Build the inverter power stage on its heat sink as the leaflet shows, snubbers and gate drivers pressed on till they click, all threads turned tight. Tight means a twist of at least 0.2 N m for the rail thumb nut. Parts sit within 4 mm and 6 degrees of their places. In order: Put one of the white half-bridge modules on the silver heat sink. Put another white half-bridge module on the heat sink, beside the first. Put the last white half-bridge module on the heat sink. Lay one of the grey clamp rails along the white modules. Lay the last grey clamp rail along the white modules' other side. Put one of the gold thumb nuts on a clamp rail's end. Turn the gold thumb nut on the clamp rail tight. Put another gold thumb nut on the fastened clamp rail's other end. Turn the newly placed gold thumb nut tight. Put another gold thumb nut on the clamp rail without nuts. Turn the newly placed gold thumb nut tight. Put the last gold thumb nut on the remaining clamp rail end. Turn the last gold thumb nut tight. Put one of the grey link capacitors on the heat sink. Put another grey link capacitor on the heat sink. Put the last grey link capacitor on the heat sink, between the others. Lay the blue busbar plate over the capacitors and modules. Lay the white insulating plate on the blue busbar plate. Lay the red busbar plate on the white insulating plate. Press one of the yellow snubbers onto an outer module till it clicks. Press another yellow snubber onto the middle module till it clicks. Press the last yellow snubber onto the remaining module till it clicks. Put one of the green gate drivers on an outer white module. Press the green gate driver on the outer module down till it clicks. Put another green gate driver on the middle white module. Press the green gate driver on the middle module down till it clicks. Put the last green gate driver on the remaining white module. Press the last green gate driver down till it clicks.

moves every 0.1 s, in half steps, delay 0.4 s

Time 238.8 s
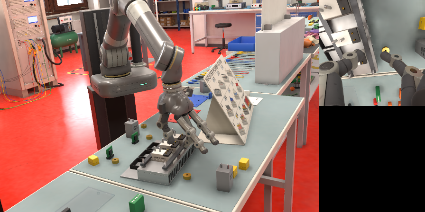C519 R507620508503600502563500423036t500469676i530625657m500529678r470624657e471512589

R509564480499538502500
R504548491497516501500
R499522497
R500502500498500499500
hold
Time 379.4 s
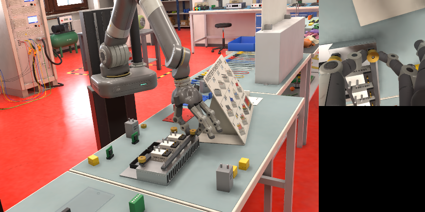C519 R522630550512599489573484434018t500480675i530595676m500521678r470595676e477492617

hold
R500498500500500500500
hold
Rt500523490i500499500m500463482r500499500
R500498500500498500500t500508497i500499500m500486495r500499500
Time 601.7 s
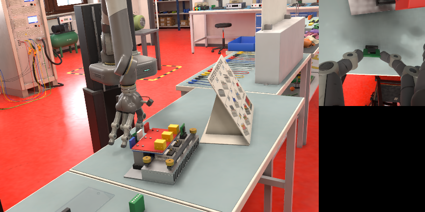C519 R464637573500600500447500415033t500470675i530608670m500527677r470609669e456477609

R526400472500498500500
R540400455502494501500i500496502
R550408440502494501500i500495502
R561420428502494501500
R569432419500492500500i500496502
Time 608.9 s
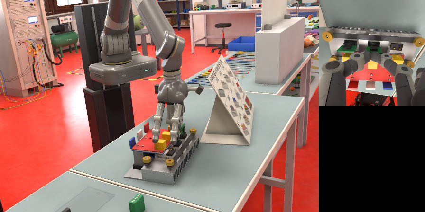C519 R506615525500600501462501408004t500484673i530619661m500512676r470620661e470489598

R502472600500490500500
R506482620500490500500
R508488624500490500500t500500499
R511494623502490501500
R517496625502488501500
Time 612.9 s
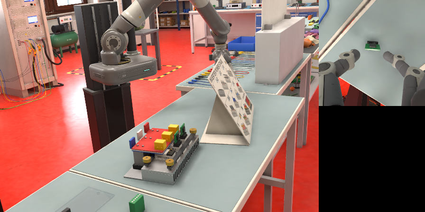C519 R577631706500600500523500403046t500463676i530624657m500533678r470624657e519494666

Rr500504497
Rt500504500m500496500r500503497
Rt500505500m500495500r500502498
Rt500505500m500495500
Rt500505500m500495500
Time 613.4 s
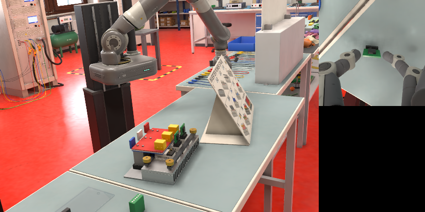C519 R577637706501600500524500403047t500464676i530623658m500534678r470622660e521497667

Rt500505500m500495500
Rt500503499i500501499m500494498r500499501
Rt500511497i500498502m500482494r500494505
Rt500518493i500494505m500471488r500493506
Rt500521493i500492507m500469488r500492506
Rt500521493i500491507m500469488r500492506
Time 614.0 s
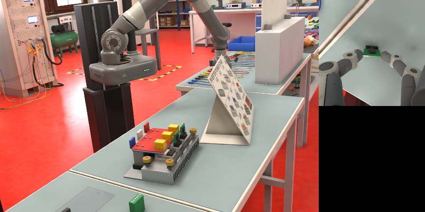C519 R577637706501600500524500403037t500469676i530623659m500529679r470625657e521497667

Ri500493505r500492506
Ri500495504r500492505
Rr500492505
R498496499i500498502r500492505
R495474497r500492505
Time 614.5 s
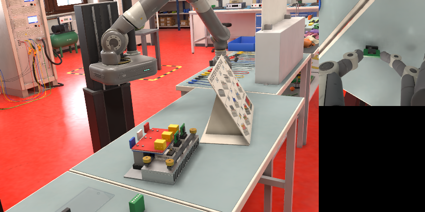C519 R577637706501600500524500403033t500470675i530613667m500527677r470614665e521497667

R491450489500502500500r500492505
R475432466500506500500i500498501r500494503
R458424441500508500500i500496502
R447430421500510500500
R443442409502510501500i500496502r500498501
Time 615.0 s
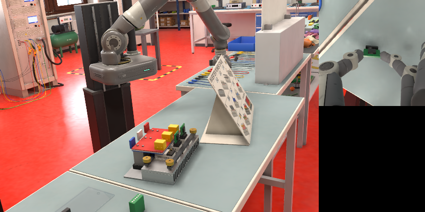C519 R577633705501600500524500403033t500470675i530608670m500527677r470602673e518493665

R443452402501512503500i500495502r500498501
R444458397499512502500
R443462394499510502500i500495502
R444466393499510502500i500495502r500499500
R448472391501512503500
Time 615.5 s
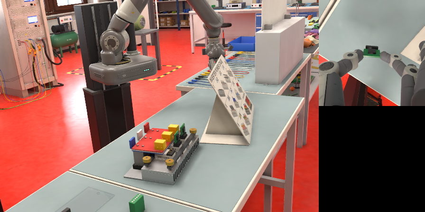C519 R564615686502600501515500401033t500470675i530603673m500527677r470596676e497475655

R449474389501512503500
R449474389499510502500
R449476389499510502500
R452480388499510502500
R456482386499510502500
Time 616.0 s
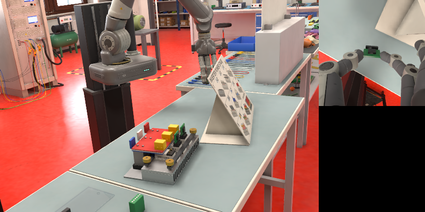C519 R549606656501600501504501400033t500470675i530595676m500527677r470594676e476466649

R455482388499510502500
R453484387499510502500
R456486386499510502500
R457488384499510502500
R458488383497512501500
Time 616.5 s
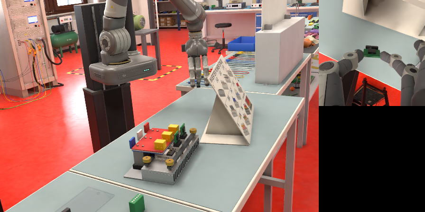C519 R535600624501600501494501400033t500470675i530595676m500527677r470594676e465463647

R460490384497512501500
R460492384499510502500e498512453
R460494384499510502500
R461496382497510501500
R464498382497510501500
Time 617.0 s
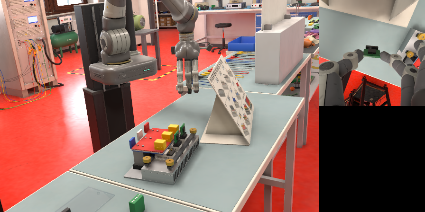C519 R523596592501600500484501401033t500470675i530595676m500527677r470594676e463464639

R465502383500510500500
R465504383500510500500
R465508383497510501500
R467512381497510501500
R470522383498508499500
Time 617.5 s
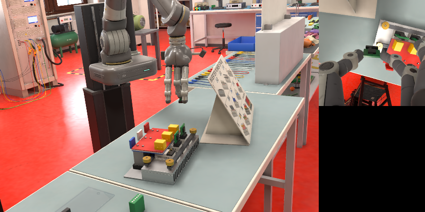C519 R512595559500600500474500403033t500470675i530595676m500527677r470595676e464470623

R470532386498508499500
R476550400497508501500
R482564416497508501500
R490566447
R497558476498502499500e500534468
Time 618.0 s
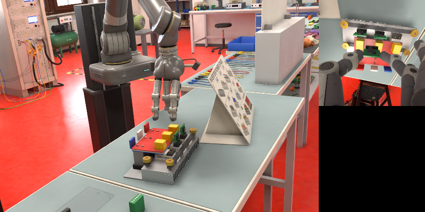C519 R503599526500600501466501406033t500470675i530595676m500527677r470595676e466484602

R501532496e497516486
Re498502499
R502500504
R502500501
hold
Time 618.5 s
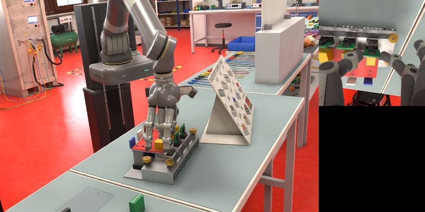C519 R499615510500600501461501408033t500470675i530595676m500527677r470595676e467497589

hold
hold
hold
hold
R503502499
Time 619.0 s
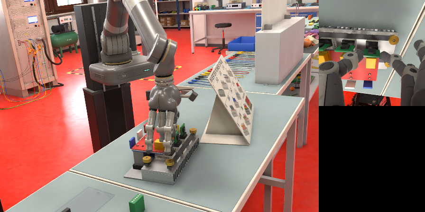C519 R499615510500600500461500408033t500470675i530595676m500527677r470595676e467496589

R503504499
R502508501501498503500
R500508500
R500508500500500500500
R500506500
R501506503
R502508501
R500506500
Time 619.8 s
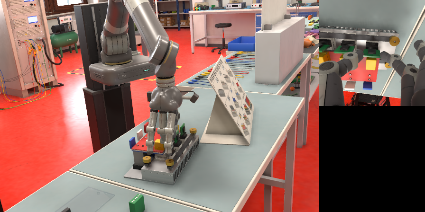C519 R499617510499600500462500407033t500470675i530595676m500527677r470595676e468498589

R500502500
hold
hold
Rt500511497m500484495
Rt500499500m500499500
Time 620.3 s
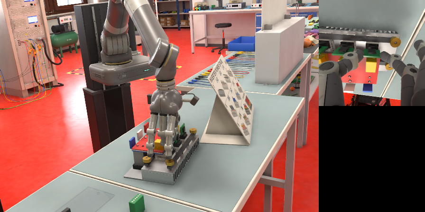C519 R499618510499600500462500407033t500470675i530595676m500527677r470595676e468498588

R500500500t500498500m500501500
Rt500497500m500502500
Rm500502500
hold
Rt500497500
hold
R500498500
R502494501t500496501
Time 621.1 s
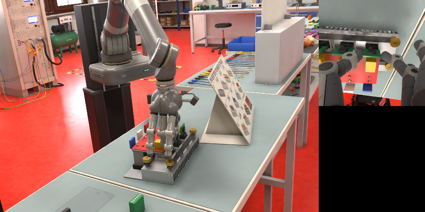C519 R499618510499600500462500407039t500469675i530595676m500531678r470595676e468498588

R501488503t500496501
R499478502
R497476501t500506501i500530481m500492500r500530481
R498482499t500511500m500489500
R500488500t500512500m500489500r500522484
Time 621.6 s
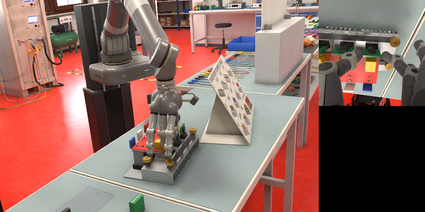C519 R500618510499600500462500408040t500468675i530595676m500531678r470595676e468498589

Rt500503499m500497499
Rt500509498i500499500m500487496r500499500
Rt500501500i500501499m500498500r500503497
R498502499t500508498i500498501m500489497r500502498
R500504500t500501501i500502498m500503502r500506495
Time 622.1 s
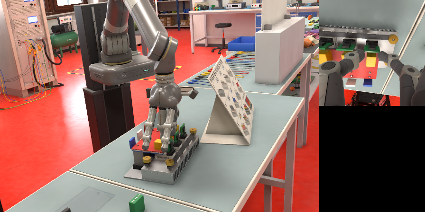C519 R499613510500600500462500407022t500476676i530624658m500521678r470622659e468496590

R500506500t500504499i500499501m500495499r500504496
R500506500t500511496i500495504m500485494r500501499
R500510500t500499501i500501499m500504502r500503497
R500516500
R499520502
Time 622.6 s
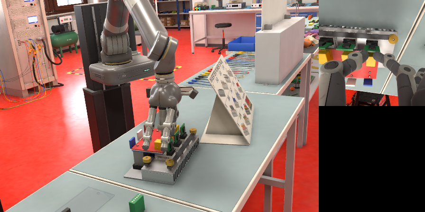C519 R499613510499600500462500407009t500481675i530623658m500514676r470621661e468496590

R499530502t500494503m500508502
R499534502t500493503m500509503
R500538500t500492504m500510503
R498540499t500490505m500510504
Rt500489505m500512505
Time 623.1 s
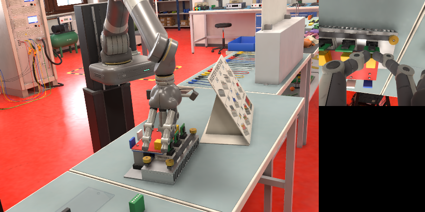C519 R499615510500600500462500408003t500485674i530624657m500511676r470624657e468497589

Rt500488506m500513505
Rt500487506m500514506
Rt500486506m500515506
R500532500t500485507m500516507
R500520500t500484507m500517507
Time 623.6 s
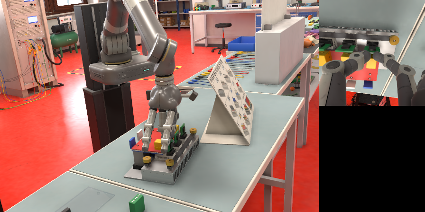C519 R499615510501600500462500407003t500485673i530624657m500512675r470625657e468497589

R499508502t500474506m500527506
R501498503t500473504m500528504
R501484503500500500500t500484501m500526502
R498466499t500503498m500509500
R500442500t500504497m500497498
R500424500t500495497m500500497
R501412498t500487498m500508498
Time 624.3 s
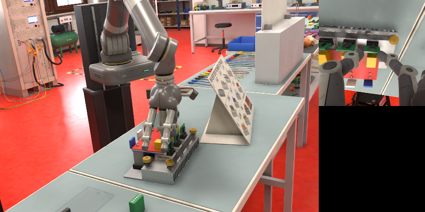C519 R499614510500600501462500407048t500463679i530624657m500534681r470625657e468496590

R500410500m500509499
R500420500
R500440500m500502500
R500464500
R498484499
